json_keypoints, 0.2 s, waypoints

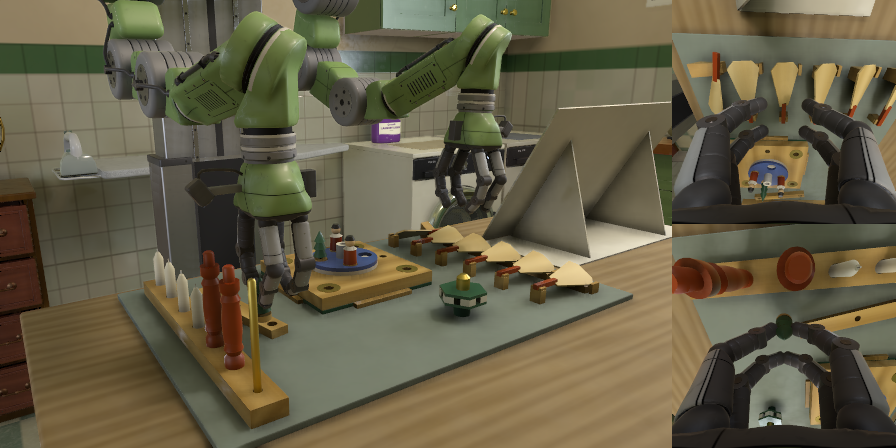R 588 -187 81, 1 0 -100, -100 5 -1, 12, tips 18 -13 145, 18 15 145, -18 4 141, -18 -5 142. L 478 226 111, 0 -7 -100, 100 0 0, 38, tips 18 27 147, 18 -27 147, -18 -27 147, -18 27 147. Base. Camera 1112 -437 309, -82 52 -25, 54 84 -1
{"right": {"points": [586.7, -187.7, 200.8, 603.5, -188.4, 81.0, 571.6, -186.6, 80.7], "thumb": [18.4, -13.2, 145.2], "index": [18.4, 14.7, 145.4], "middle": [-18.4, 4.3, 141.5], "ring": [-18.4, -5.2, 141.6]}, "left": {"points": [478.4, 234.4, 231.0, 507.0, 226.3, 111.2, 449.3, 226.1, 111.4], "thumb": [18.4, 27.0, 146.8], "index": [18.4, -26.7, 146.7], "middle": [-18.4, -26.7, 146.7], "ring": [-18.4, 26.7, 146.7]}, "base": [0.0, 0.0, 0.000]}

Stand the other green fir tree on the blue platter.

{"right": {"points": [564.0, -144.6, 217.5, 573.8, -145.7, 97.5, 553.8, -144.3, 97.6], "thumb": [18.4, 14.8, 130.1], "index": [18.4, -25.3, 120.4], "middle": [-18.4, -23.2, 123.0], "ring": [-18.4, 22.3, 123.1]}, "left": {"points": [477.8, 235.0, 231.1, 506.7, 226.7, 111.4, 448.6, 226.6, 111.5], "thumb": [18.4, 27.2, 147.1], "index": [18.4, -27.0, 146.8], "middle": [-18.4, -27.0, 146.8], "ring": [-18.4, 27.0, 146.8]}}
